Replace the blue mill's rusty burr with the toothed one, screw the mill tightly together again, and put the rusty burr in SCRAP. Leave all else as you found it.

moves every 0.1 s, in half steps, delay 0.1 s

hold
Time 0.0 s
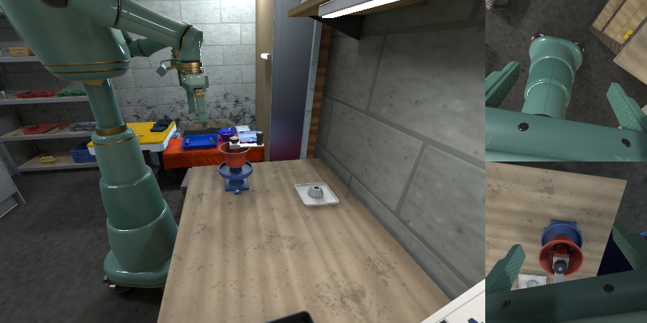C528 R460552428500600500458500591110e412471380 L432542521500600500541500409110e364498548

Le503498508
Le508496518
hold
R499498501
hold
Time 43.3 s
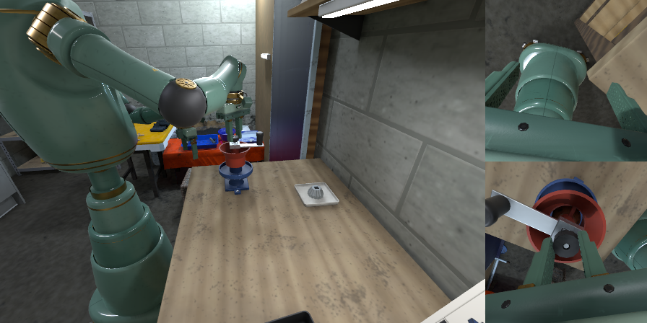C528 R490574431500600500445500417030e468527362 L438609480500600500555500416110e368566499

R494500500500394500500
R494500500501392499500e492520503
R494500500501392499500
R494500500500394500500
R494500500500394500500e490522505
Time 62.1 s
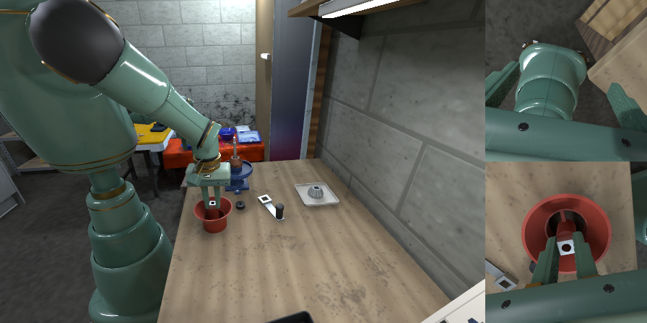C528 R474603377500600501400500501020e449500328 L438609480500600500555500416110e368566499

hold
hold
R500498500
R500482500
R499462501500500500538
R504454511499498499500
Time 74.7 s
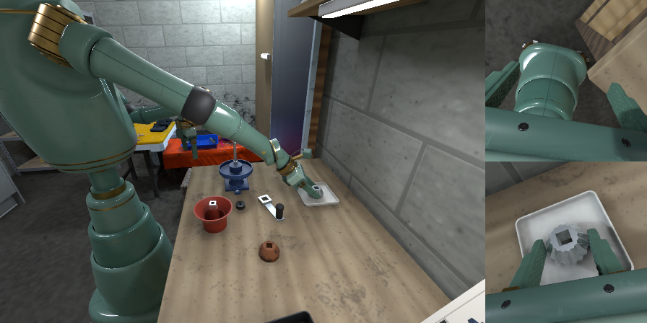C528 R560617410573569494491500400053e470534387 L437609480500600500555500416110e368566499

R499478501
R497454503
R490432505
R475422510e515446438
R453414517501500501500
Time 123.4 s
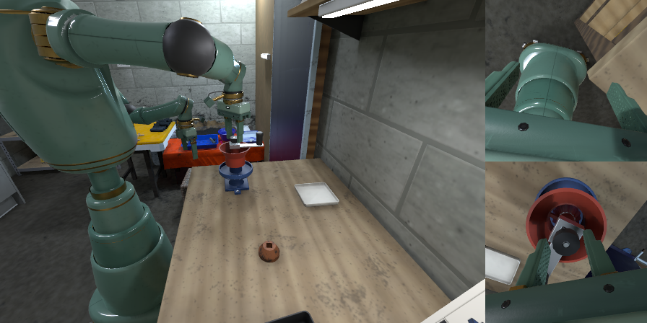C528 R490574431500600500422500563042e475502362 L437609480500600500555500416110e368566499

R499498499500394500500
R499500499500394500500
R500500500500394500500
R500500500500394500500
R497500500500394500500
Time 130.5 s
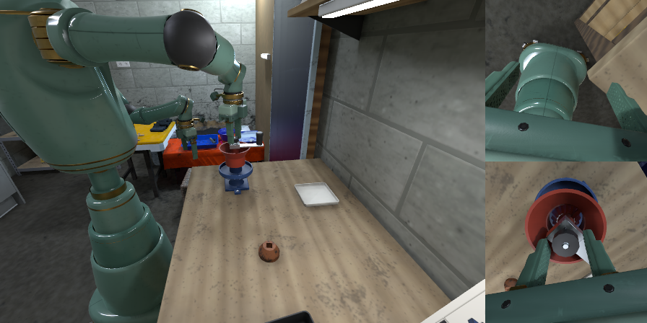C528 R490575431500600500544501590042e475499363 L438609480500600500555500416110e368567499

R500498500500410500500
R500498500500394500500
R500500500500394500500
R500500500500396500500
R500498500500394500500
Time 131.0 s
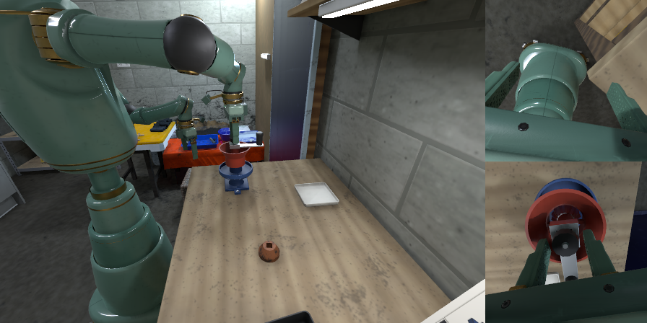C528 R490575431500600500460500592042e475502362 L437609480500600500555500416110e368567499

R500498500500394500500
R499500499500394500500
R499500499500394500500
R500500500500394500500
R500498500500394500500e500500500
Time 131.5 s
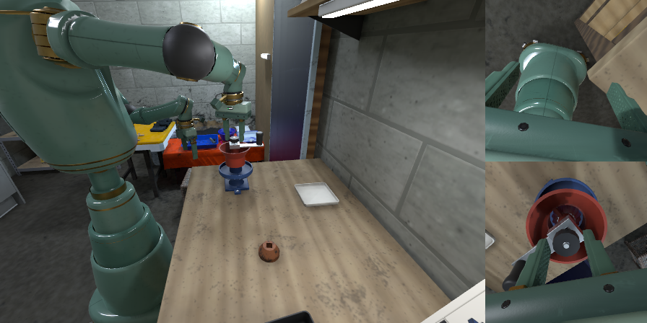C528 R490574431500600500401500515042e474505362 L437609480500600500555500416110e368567499

R500500500500394500500
R499498501500394500500
R497500500500394500500
R499500499500394500500
R500500500500394500500
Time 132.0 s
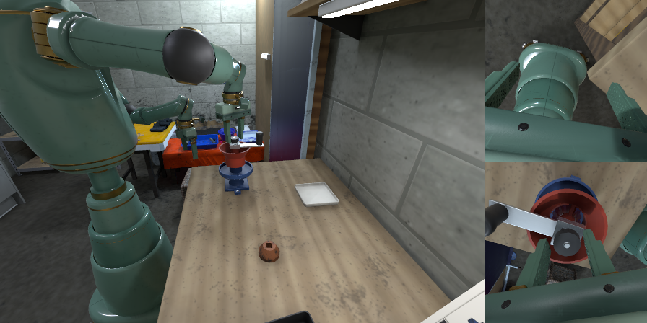C528 R490574431499600500427500431042e474506362 L437609480500600500555500416110e368567499

R500498500500396500500
R500498500500394500500
R499500499500394500500
R499500499500396500500
R500498500500396500500
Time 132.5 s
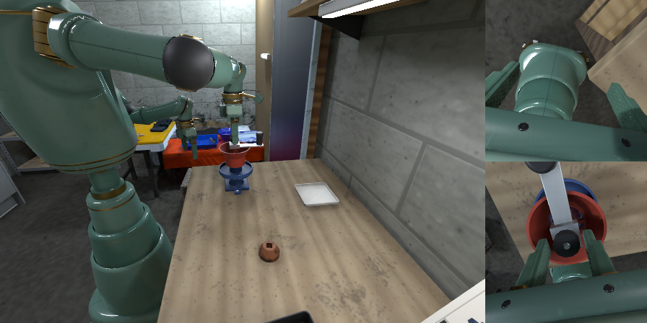C528 R490575431499600500529500404042e473509361 L437609480500600500555500416110e368567499

R499500501500394500500
R499500501500394500500
R500498500500394500500e498502496
R499498499501394501500
R500498500501406501500
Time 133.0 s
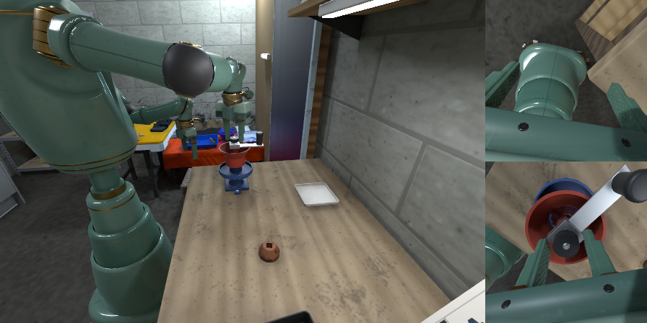C528 R490574431500600500596500473042e473511361 L437609480500600500555500416110e368567499

R500500500500446500500
hold
hold
R499500499500500500473
hold
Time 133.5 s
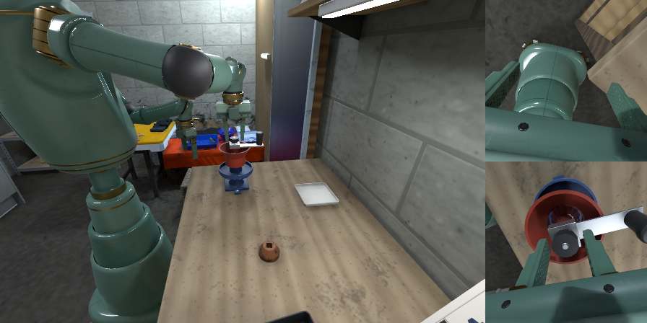C528 R490574431500600500600500507040e473512361 L437609480500600500555500416110e368567499

hold
hold
R500498500500514500500
R500498500500556500500
R500498500500594500500
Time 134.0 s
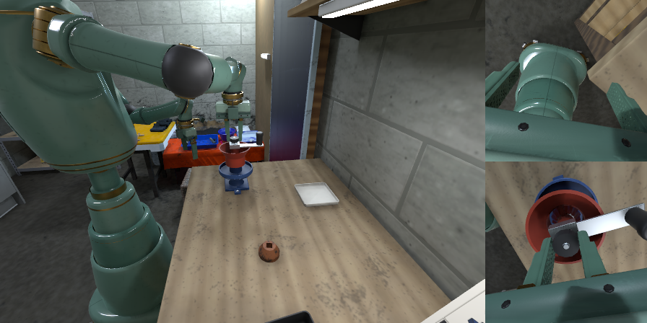C528 R490574431499600500600501497030e473512361 L437609480500600500555500416110e368567499

R500500500499606499500
R500500500499608499500
R500500500499608499500
R500500500499608499500
R500498500499610499500
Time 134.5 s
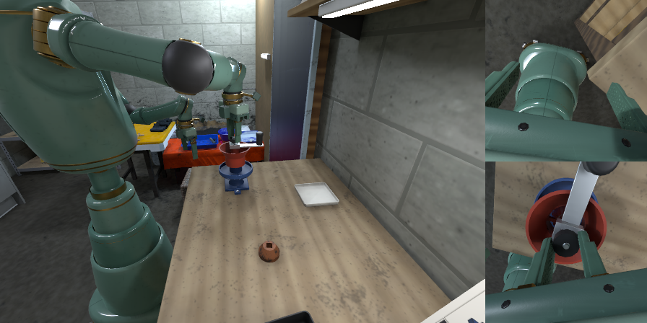C528 R490575431499600500542500409030e473509361 L437609480500600500555500416110e368567499

R500498500499610499500e503486500
R500498500499608499500
R500498500499608499500
R500498500499608499500
R500498500499608499500
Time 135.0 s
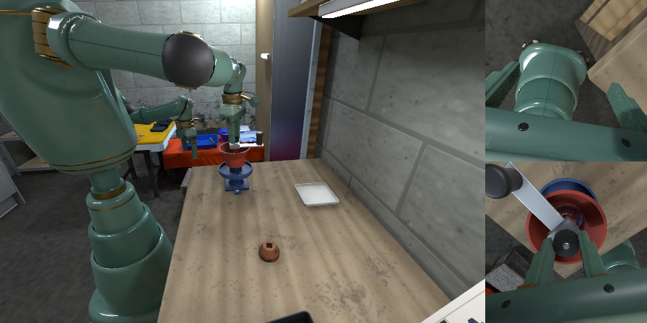C528 R490575431499600500443500418030e474507361 L437609480500600500555500416110e368567499

R500498500499608499500
R500498500499610499500
R500498500499608499500
R501500501500610500500e505484507
R501500501500608500500
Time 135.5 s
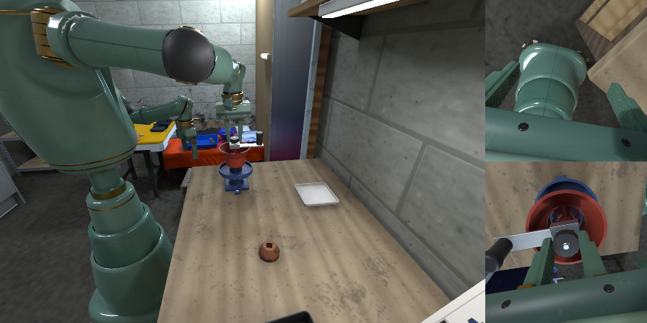C528 R490575431500600500400500507030e474504362 L437609480500600500555500416110e368567499

R501500501500608500500
R501500501500610500500
R501500501500608500500
R501500501500608500500
R501500501500608500500
